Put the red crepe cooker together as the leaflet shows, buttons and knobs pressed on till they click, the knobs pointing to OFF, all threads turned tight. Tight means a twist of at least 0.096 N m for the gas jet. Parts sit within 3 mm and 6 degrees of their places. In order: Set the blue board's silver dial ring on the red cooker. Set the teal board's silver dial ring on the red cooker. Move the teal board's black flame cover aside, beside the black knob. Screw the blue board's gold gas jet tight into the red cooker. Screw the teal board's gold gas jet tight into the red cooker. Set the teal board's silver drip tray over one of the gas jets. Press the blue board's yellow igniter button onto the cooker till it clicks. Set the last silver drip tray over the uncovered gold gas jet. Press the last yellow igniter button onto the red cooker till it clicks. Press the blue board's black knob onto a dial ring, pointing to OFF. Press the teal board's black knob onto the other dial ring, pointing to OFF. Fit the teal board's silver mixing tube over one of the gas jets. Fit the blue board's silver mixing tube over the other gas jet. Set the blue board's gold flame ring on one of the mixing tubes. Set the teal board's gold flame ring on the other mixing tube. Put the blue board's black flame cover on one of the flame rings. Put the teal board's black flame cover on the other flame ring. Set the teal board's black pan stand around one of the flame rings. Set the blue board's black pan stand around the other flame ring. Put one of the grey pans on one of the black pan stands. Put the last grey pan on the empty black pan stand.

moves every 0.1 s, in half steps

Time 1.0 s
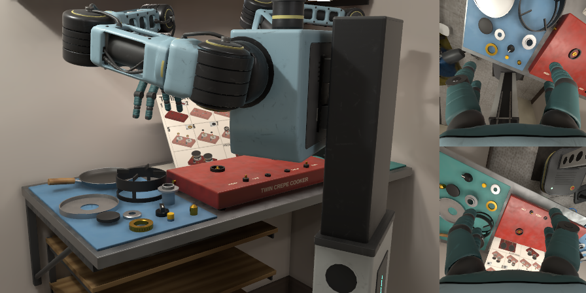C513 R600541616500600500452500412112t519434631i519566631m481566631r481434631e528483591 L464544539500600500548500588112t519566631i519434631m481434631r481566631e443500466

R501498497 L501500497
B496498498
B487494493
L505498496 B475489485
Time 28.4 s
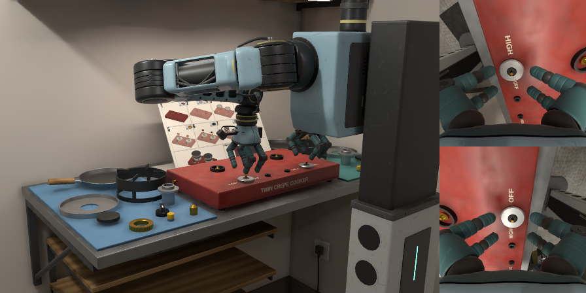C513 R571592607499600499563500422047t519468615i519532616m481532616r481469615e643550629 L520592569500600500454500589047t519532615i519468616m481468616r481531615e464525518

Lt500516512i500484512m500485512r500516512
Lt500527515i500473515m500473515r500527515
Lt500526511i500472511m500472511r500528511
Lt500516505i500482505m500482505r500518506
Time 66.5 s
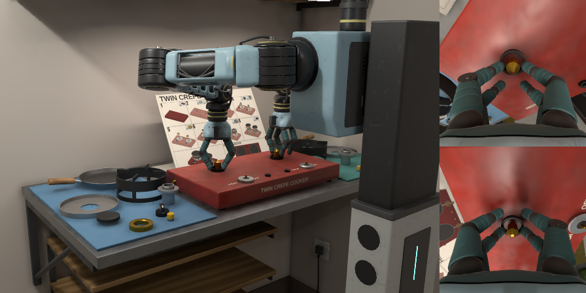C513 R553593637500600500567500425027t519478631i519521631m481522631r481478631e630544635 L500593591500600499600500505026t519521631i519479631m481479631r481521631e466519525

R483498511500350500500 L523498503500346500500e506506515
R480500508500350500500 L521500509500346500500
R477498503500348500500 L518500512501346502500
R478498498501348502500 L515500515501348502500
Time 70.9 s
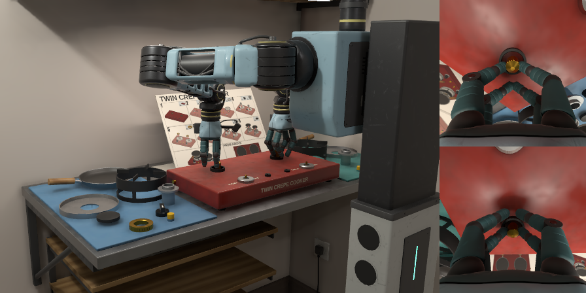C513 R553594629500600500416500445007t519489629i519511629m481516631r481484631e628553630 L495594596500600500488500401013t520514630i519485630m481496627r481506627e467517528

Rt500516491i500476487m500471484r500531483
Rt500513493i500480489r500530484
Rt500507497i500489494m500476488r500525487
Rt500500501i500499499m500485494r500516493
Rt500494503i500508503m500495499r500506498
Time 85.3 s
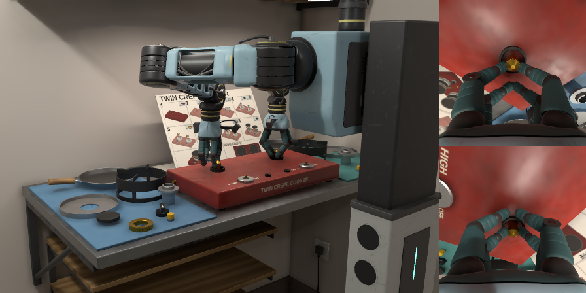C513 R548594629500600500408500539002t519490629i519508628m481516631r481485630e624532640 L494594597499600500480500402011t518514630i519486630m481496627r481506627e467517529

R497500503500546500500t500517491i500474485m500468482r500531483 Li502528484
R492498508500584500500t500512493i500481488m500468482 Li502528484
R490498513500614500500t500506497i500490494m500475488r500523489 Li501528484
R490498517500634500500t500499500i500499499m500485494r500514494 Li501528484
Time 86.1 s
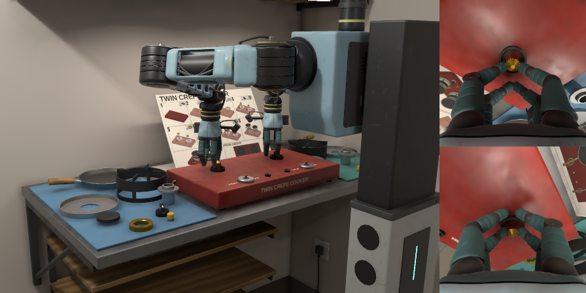C513 R545594634500600500513500599011t519486630i519512629m481516631r481484631e622536639 L494594597499600500480500402011t518514630i519486630m481496627r481506627e467517529

R510500520500648500500t500515493i500479489m500473486r500528486
R516500517500646500500t500518491i500474486m500468482r500532482
R519498514503646501500t500512494i500482489
R522498510502646499500t500505497i500491495m500476488r500524488
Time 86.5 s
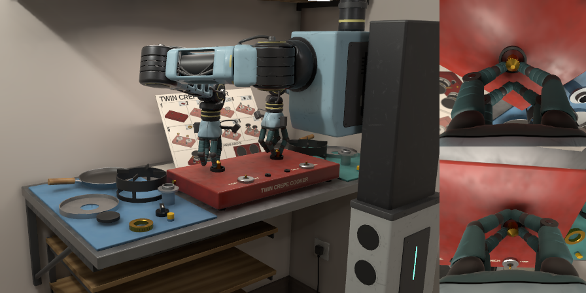C513 R547594637500600500582500557000t519493627i519503625m481515631r481485630e624538638 L494594597499600500480500402011t518514630i519486630m481496627r481506627e467517529

R523498508502648499500t500499500i500501500m500485494r500514494
R524498505500648500500t500492503i500510504m500495499r500504499
R527498502500648500500t500492503i500511504m500496499 L509498496499500498500
R526500496500648500500t500498501i500504502m500490497r500509497
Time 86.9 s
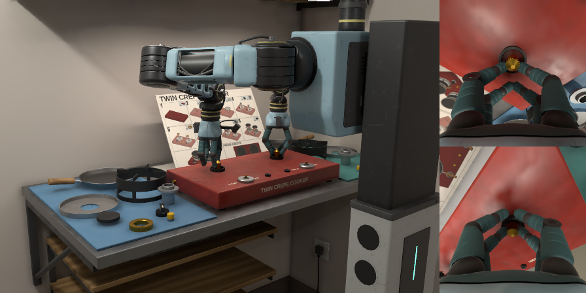C513 R551594638500600499598500478010t519486630i519511628m481516631r481484631e628540637 L494594597499600500480500402011t518514630i519486630m481496627r481506627e467517529

R525500487502648499500t500510496i500487494m500478490r500522490
R521500483502646499500t500518491i500475485m500468481r500533481 L509498496
R518498482502646499500
R515498479500646500500t500508496i500487492m500472485r500528485
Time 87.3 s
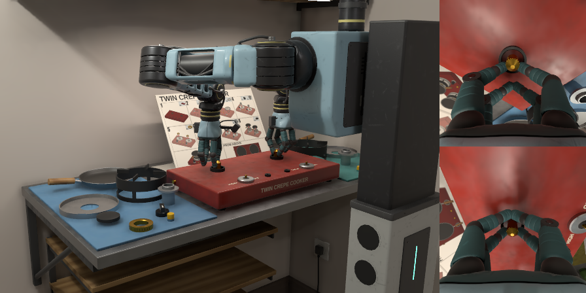C513 R553594635500600500550500413000t519493626i519503625m481514630r481485631e630543636 L494594597500600500480500402011t518513630i519486630m481496627r481506627e467517528

R513498479500648500500t500501499i500496498m500481491r500520491
R513498479500648500500t500495503i500506503m500491497r500510497
R510498478499648498500t500491504i500512505m500498500r500504499e492534482
R505500476497648499500t500493503i500511504m500498499
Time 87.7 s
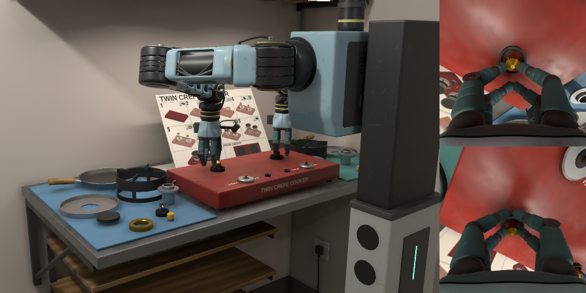C513 R554593632500600500469500405007t519486630i519510628m481515631r481484631e631548633 L494594597500600500479500402011t518514630i519486630m481496627r481506627e467517529

R495500478498644501500t500503498i500496498m500485493r500516493
R490502482500624500500t500515493i500480489m500472486r500528486
R491500489500598500500t500518491i500474485m500468482r500532482
R495500493500562500500t500512494i500482489
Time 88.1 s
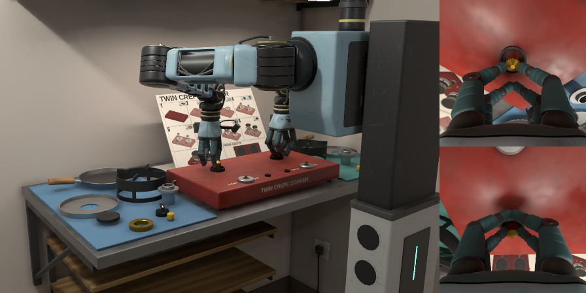C513 R553594629500600500417500444000t519493627i519503625m481514630r481485631e628553630 L494594597499600500479500402011t518513630i519486630m481496627r481506627e467517529

Rt500505498i500492496m500476488r500524488
Rt500498501i500501501m500486494r500514494
Rt500492503i500511504m500496498r500504498
Rt500492503i500511504m500496499r500503499
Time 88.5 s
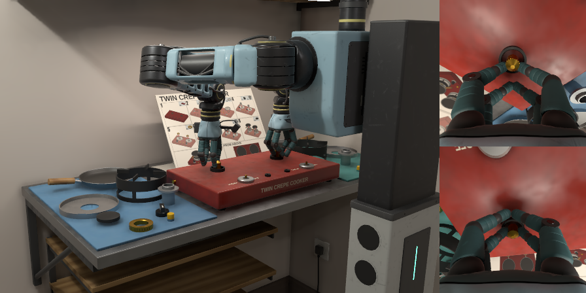C513 R552594629500600500412500452004t519488629i519508627m481516631r481485631e628554629 L494594597499600500480500402011t518513630i519486630m481496627r481506627e467517529

Rt500498501i500504502m500491497r500509497
Rt500510496i500487494m500478490r500521490
Rt500518491i500474485m500468482r500532482
Rm500468482r500531482
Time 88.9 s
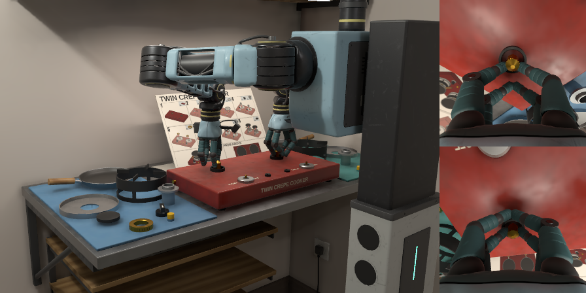C513 R552594629500600500412500452000t519493627i519503625m481515630r481486630e628554629 L494594597499600500480500402011t518513630i519486630m481496627r481506627e467517529

Rt500509495i500486491m500470484r500529484
Rt500503499i500495497m500479490r500520490
Rt500496502i500504502m500488496r500511496
Rt500491503i500512504m500496499r500503499
Rt500492503i500511504
Rt500501500i500499500m500486495r500513495
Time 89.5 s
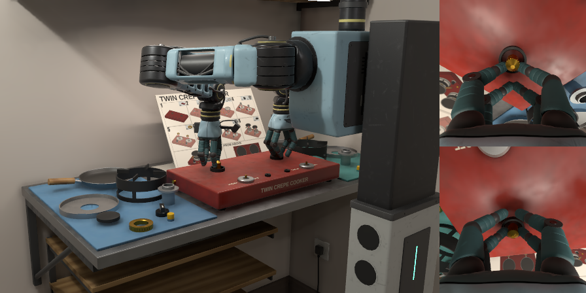C513 R552594629500600500412500452012t519485630i519512629m481516631r481484631e628554629 L494594597499600500480500402011t518513630i519486630m481496627r481506627e467517529

Rt500513494i500483491m500474487r500525488
Rt500518491i500474485m500468482r500532482
Ri500480488r500531482
Rt500506497i500490495m500474487r500525487
Rt500500501i500499500m500483493r500516493
Rt500493503i500509504m500493498r500506498
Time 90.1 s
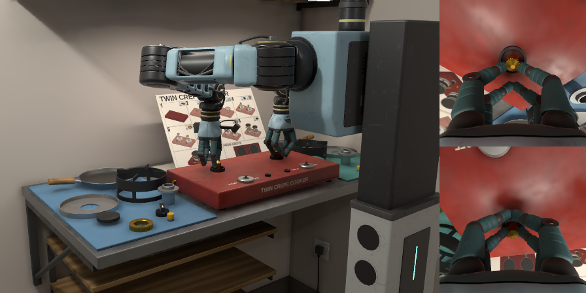C513 R552594629500600500412500452000t519491627i519504626m481515631r481485631e628554629 L494594597499600500480500402011t518513630i519486630m481496627r481506627e467517529

Rt500491503i500511504m500496499r500503499
Rt500495502i500507503m500493498r500506498
Rt500507497i500491495m500480491r500519491
Rt500517492i500477487m500469483r500530484
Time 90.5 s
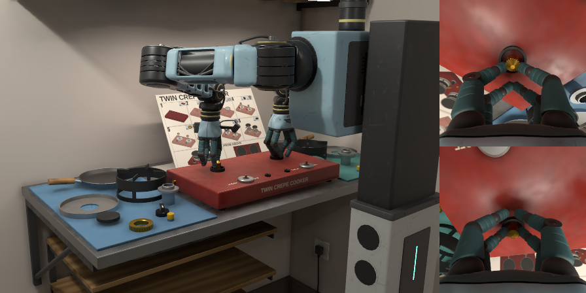C513 R552594629500600500412500452001t519490628i519507627m481515631r481485630e628554629 L494594597499600500480500402011t518513630i519486630m481496627r481506627e467517529

Rt500517491i500476486m500468481r500531482
Rt500509495i500486492m500470483r500529484
Rt500503499i500495498m500479490r500520491
Rt500496502i500504502m500488495r500511496
Rt500491504i500512505m500496499r500503499
Rt500492503
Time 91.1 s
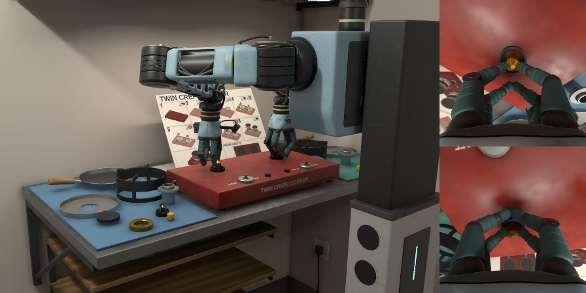C513 R552594629500600500412500452002t519489628i519507627m481516631r481485631e628554629 L494594597499600500480500402011t518513630i519486630m481496627r481506627e467517529

Rt500501500i500501500m500488496r500511496
Rt500512495i500484492m500475489r500524489
Rt500519490i500474484m500467481r500531482
Rt500514492i500479487r500531482
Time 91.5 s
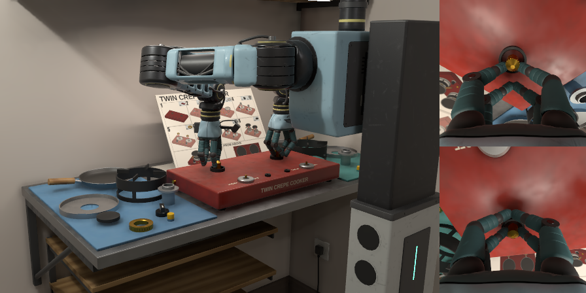C513 R552594629500600500412500452000t519493627i519503625m481515631r481486630e628554629 L494594597499600500480500402011t518513630i519486630m481496627r481506627e467517529

Rt500508496i500488493m500472484r500527485
Rt500501500i500497499m500480491r500519492
Rt500495502i500506503m500490496r500509496
Rt500491504i500512505m500496499r500503499
hold
Rt500503499i500496498m500484494r500515494
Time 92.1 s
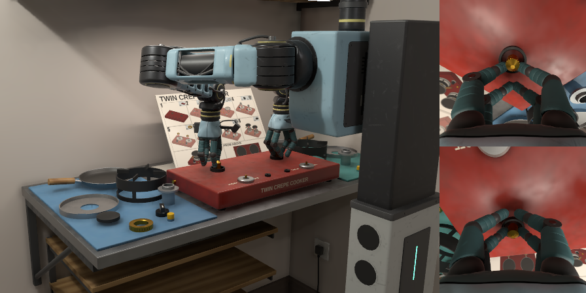C513 R552594629500600500412500452011t519485630i519512629m481516631r481484631e628554629 L494594597500600500479500402011t518513630i519486630m481496627r481506627e467517529

Rt500515493i500480489m500472486r500527486
Rt500518490i500474485m500468481r500531482
Rt500512493i500482489
Rt500506497i500490495m500473486r500526487
Rt500500501i500499500m500482493r500517493
Rt500494503i500508504m500492497r500507498
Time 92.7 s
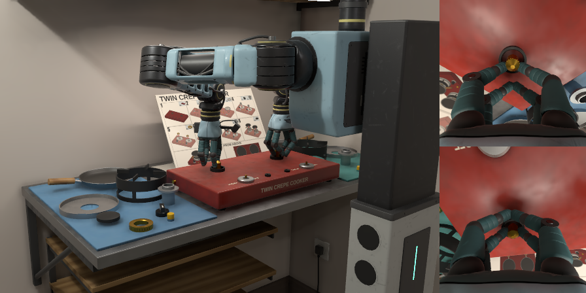C513 R552594629500600500412500452000t519492627i519503625m481515631r481485630e628554629 L494594597500600500480500402011t518513630i519486630m481496627r481506627e467517529

Rt500491503i500512504m500496498r500503499
Rt500494502i500509503m500494498r500505498
Rt500506497i500493496m500481492r500518492
Rt500516492i500478488m500470484r500529485
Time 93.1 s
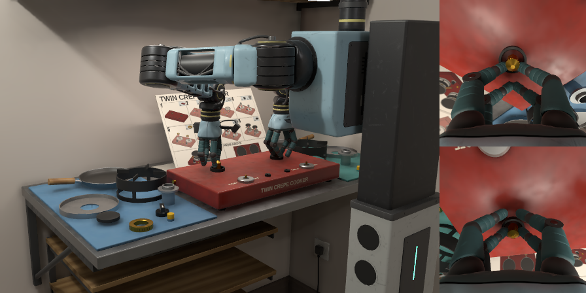C513 R552594629500600500412500452009t519486629i519511628m481516631r481485630e628554629 L494594597499600500479500402011t518513630i519486630m481496627r481506627e467517529

Rt500517491i500475486m500468481r500531482
Rt500510495i500484491m500469482r500530483 Lt500484493i500529483
Rt500503499i500494497m500478489r500521490
Rt500497502i500503502m500487495r500512495
Rt500491504i500512505m500496499r500503499
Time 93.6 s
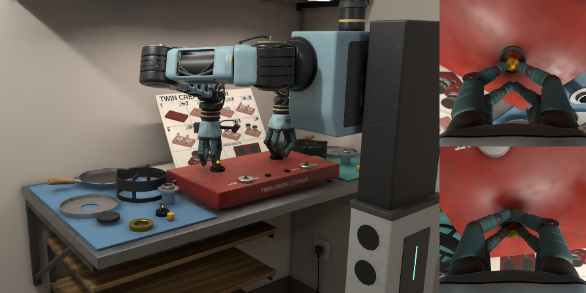C513 R552594629500600500412500452000t519490628i519505626m481516631r481485630e628554629 L494594597500600500480500402011t518514630i519486630m481496627r481506627e467517529

hold
Rt500499500i500501500m500487495r500511496
Rt500512495i500484492m500475488r500523489
Rt500519491i500474485m500467481r500531482
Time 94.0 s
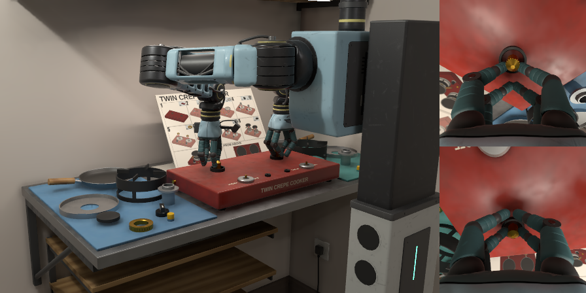C513 R552594629500600500412500452000t519492627i519504625m481515631r481485630e628554629 L494594597500600500480500402011t518514630i519486630m481496627r481506627e467517529

Ri500479488m500468482
Rt500507497i500490494m500473486r500526487
Rt500501500i500499499m500482492r500517493
Rt500494502i500508503m500492497r500507497
Rt500491503i500512505m500496499r500503499
Rt500493503i500510504
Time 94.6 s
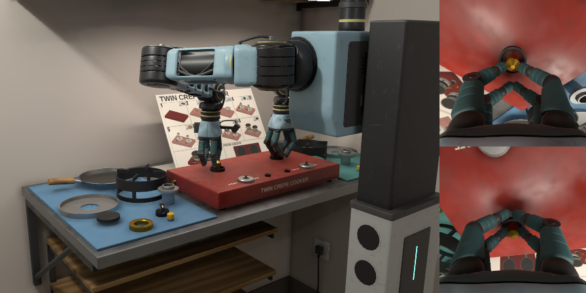C513 R552594629500600500412500452005t519488629i519508627m481516631r481485630e628554629 L494594597500600500480500402011t518514630i519486630m481496627r481506627e467517529

Rt500505498i500494497m500482493r500516493
Rt500516493i500478489m500471485r500528486
Rt500518490i500474485m500468481r500531482
Rt500512494i500482490
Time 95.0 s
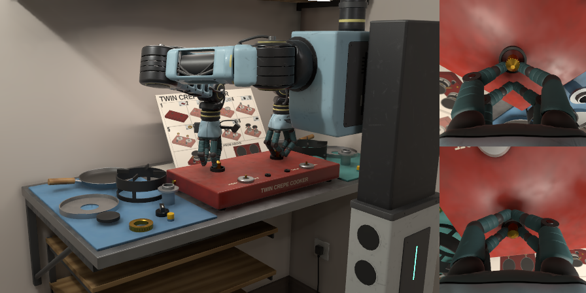C513 R552594629500600500412500452000t519493627i519503625m481515631r481486630e628554629 L494594597500600500480500402011t518514630i519486630m481496627r481506627e467517529

Rt500504498i500493496m500477488r500522489
Rt500498501i500502501m500486494r500513495
Rt500491504i500512505m500496499r500503500 Lt501484493i499529483
Rt500492503r500503499 Li499529483
Rt500499500i500503501m500489496r500510496 Li499529483
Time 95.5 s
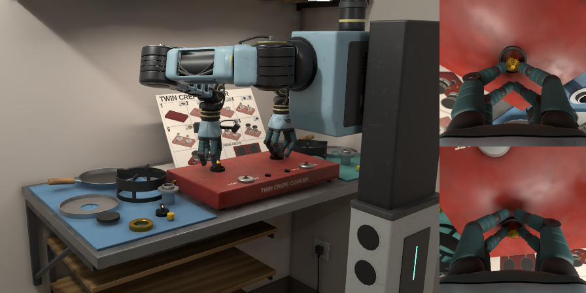C513 R552594629500600500412500452009t519486630i519511628m481516631r481485631e628554629 L494594597499600500480500402011t518514630i519486630m481496627r481506627e467517529

Rt500511495i500485492m500476489r500522489 Li499529483
Rt500518491i500474485m500467481r500531482 Li499529483
Ri500478487 Li499529483
Rt500507496i500488493m500472485r500526486 Li499529483
Rt500501500i500498499m500481492r500518493 Li499529483
Rt500494502i500507503m500491496r500508497 Li499529483
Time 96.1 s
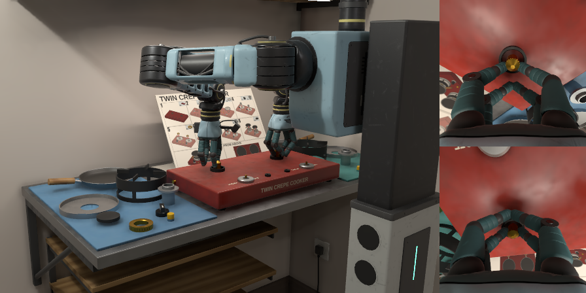C513 R552594629500600500412500452000t519492627i519503625m481515631r481485630e628554629 L494594597499600500479500402011t518514630i519486630m481496627r481506627e467517529

Rt500492504i500512505m500496499r500503500 Li499529483
Rt500493503r500504499 Li499529483
Rt500505498i500494497m500482492r500516493 Li499529483
Rt500515492i500479488m500471484r500528485 Li499529483
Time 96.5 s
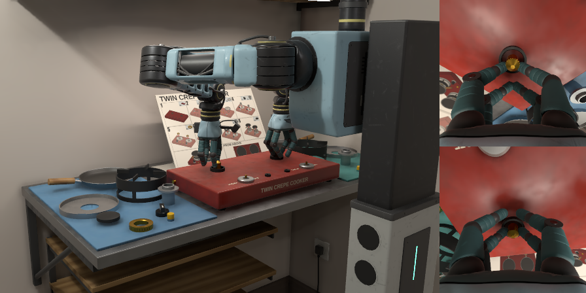C513 R552594629500600500412500452010t519486630i519512629m481516631r481485631e628554629 L494594597499600500479500402011t518514630i519486630m481496627r481506627e467517529

Rt500518491i500474485m500468481r500531482 Li499529483
Rt500511495i500483490m500468482 Li498529483
Rt500504499i500493497m500477489r500522490 Li498529483
Rt500498501i500502501m500486494r500513495 Li498529483
Rt500491504i500512505m500496499r500503499 Li498529483
Rt500492503i500511504 Li498529483
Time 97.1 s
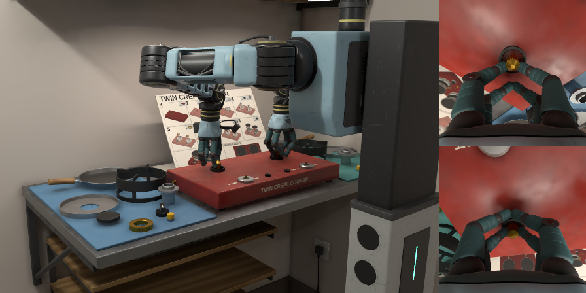C513 R552594629500600500412500452000t519490628i519506626m481516631r481485630e628554629 L494594597499600500479500402011t518514630i519486630m481496627r481506627e467517529

Rt500499501i500502501m500489496r500510496 Li498529483
R502498499t500511495i500485493m500476489r500522490 Li498529483
Rt500519490i500474485m500467481r500532482 Li498529483
Rt500515492i500478487m500468482 Li498529483
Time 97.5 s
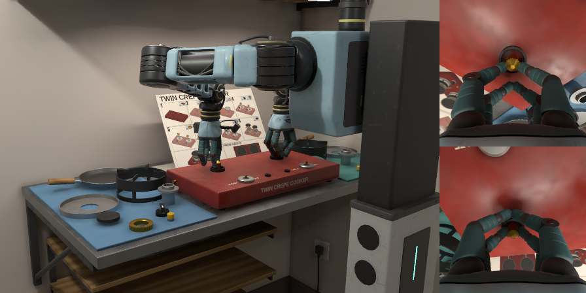C513 R552594629500600500412500452000t519492627i519503625m481515631r481485630e628554629 L494594597499600500479500402011t518514630i519486630m481496627r481506627e467517529

Rt500507496i500488493m500473485r500527486 Li498529483
Rt500501500i500498499m500481492r500518492 Li498529483
Rt500494503i500507503m500491497r500508497 Li498529483
Rt500491503i500512504m500496498r500503499 Li498529483
Rt500493503m500496499 Li498529483
Rt500505498i500494497m500483493r500517493 Li498529483
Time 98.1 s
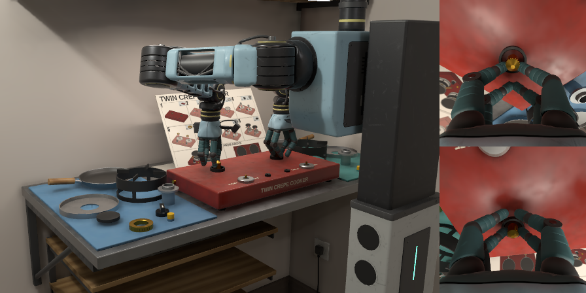C513 R552594629500600500412500452011t519485630i519512628m481516631r481484631e628554630 L494594597499600500479500402011t518514630i519486630m481496627r481506627e467517529

Rt500516493i500479489m500471485r500528486 Li498529483
Rt500518491i500475486m500468482r500532482 Li498529483
Rt500511494i500483490 Li498529483
Rt500504498i500493496m500477488r500523489 Li498529483
Rt500498501i500502501m500486494r500513495 Li498529483
Rt500491504i500512505m500496499r500503499 Li498529482
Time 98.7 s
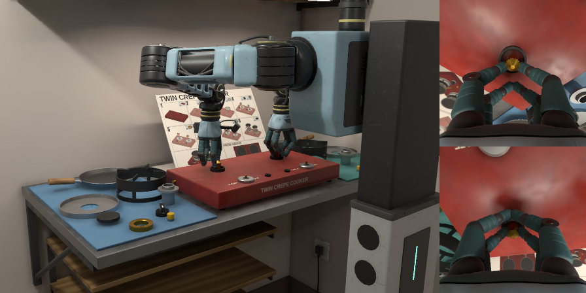C513 R552594629500600500412500452000t519492627i519504625m481515631r481485631e628554629 L494594597499600500479500402011t518514630i519486630m481496627r481506627e467517529

Rt500492503 Li498529482
Rt500498501i500502501m500489496r500510496 Li498529483
Rt500510495i500486493m500478489r500522490 Li498529483
Rt500509496i500487494m500481491r500519492 Li498529483
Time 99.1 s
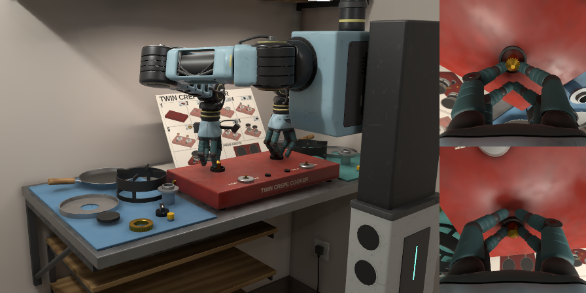C513 R552594629500600500412500452004t519488629i519509627m481515631r481485631e628554630 L494594597499600500479500402011t518514630i519486630m481496627r481506627e467517529

Rt500499500i500501500m500492496r500508497 Li498529483
Rt500487504i500516505m500504500r500496500 Li498529483
Rt500485504i500519506m500507501r500493501 Li498529483
Ri500515504m500508500r500492500 Li498529483
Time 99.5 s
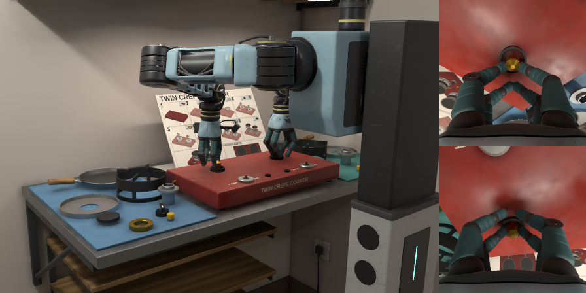C513 R552594629500600500412500452018t519481630i519515629m481518631r481482631e627554630 L494594597499600500479500402011t518514630i519486630m481496627r481506627e467517529

Rt500495501 Li498529483
Rt500499500m500504500r500497500 Li498529483
Rt500501500i500501500m500501500 Li498529483
R503498501500488500500m500499500r500501500 Li498529483
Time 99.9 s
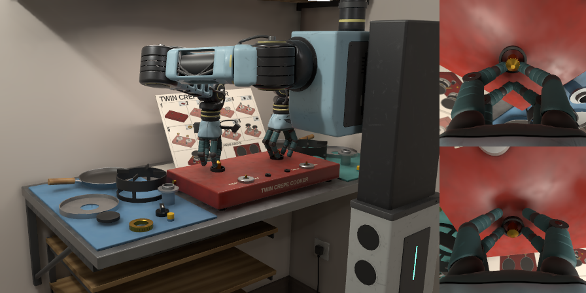C513 R552594629500600500412500452030t519477631i519523631m481524631r481477631e627554630 L494594597500600500479500402011t519514630i519486630m481496627r481506627e467517529

R504498505500468500500 Li498529483
R505498511500438500500 Li498529483
R502498514500408500500 Li498529483
R498498516500388500500 Li498529483
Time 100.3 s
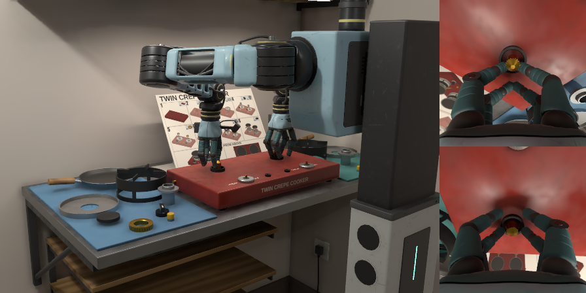C513 R552594631501600500430500429029t519478631i519523631m481523631r481477631e628552631 L494594597500600500479500402011t519514630i519486630m481496627r481506627e467517529

R494498516501378502500 Li498529483
R489498511501372502500 Li498529483
R487498505501370502500 Li498529483
R486496497500370500500 Li498529483
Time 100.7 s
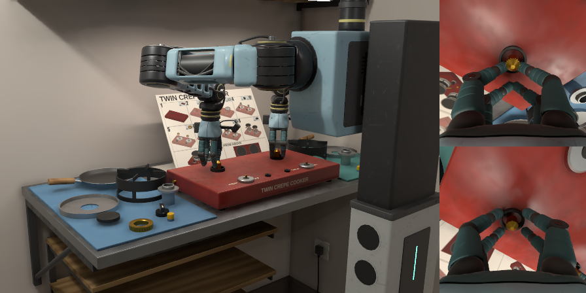C513 R550594633500600500493500400029t519478631i519523631m481523631r481478631e627548634 L494594597499600500479500402011t519514630i519486630m481496627r481506627e467517529

R485496491500372500500 Li498529483
R489498485500372500500 Li498529483
R494500481500372500500 Li498529483
R499498481501384502500 Li498529483
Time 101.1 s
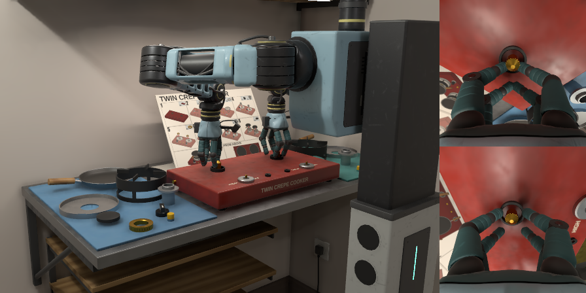C513 R548593632501600500561500421029t519478631i519523631m481523631r481478631e624545635 L494594597500600500479500402011t519514630i519486630m481496627r481506627e467517529

R501498482501404502500 Li498529483
R505498485500434500500 Li498529483
R504498490500462500500 Li498529483
Li498529483
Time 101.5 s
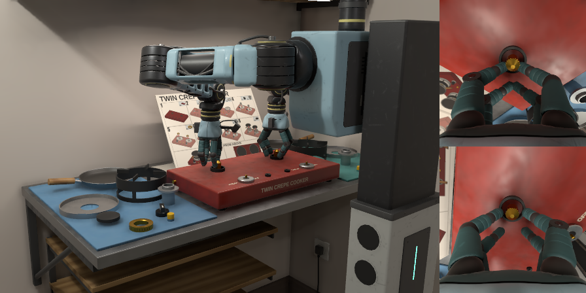C513 R548593629500600500589500455029t519478631i519523631m481523631r481478631e624543636 L494594597500600500479500402011t519514630i519486630m481496627r481506627e467517529

Li498529483
Li498529483
Li498529483
Li498529483
Li498529483
Li498529483
Li498529483
Li498529483
Li498529483
Li498529483
Li498529483
Li498529483
Li498529483
Li498529483
R504500498 Li498529483
Li498529483
Li498529483
Li498529483
R503498497 Li498529483
Li498529483
Rt500501500 Li498529483
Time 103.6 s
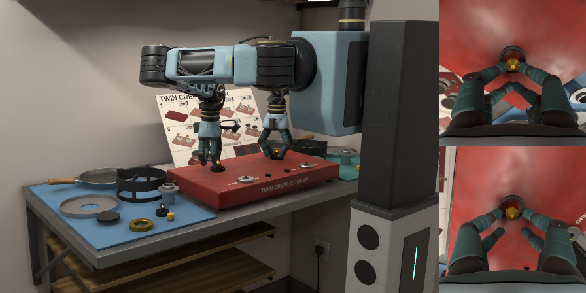C513 R548593629500600500590500457029t519478631i519523631m481523631r481478631e624543636 L494594597500600500479500402011t519514630i519486630m481496627r481506627e467517529

Rt500510500i500489500m500489500r500510500 Li498529483
Rt500507498i500489497m500490497r500511497 Li498529483
R504500498t500505500i500496500m500496500r500504500 Li498529483
Rt500499500m500496501r500504501 Li498529483
